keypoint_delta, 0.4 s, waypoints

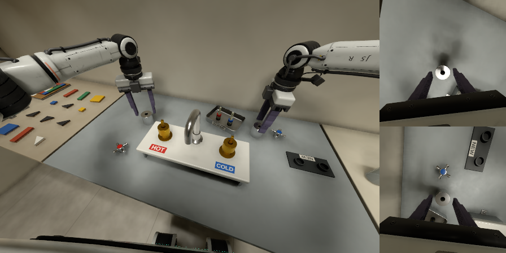R 298 373 371, 0 100 0, -27 0 -96, 66. L -203 373 451, 0 100 0, 97 0 23, 66. Base. Camera 442, 0 73 69, 100 0 0

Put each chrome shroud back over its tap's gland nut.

R500536500 L500536501500500499500500499 B500500500
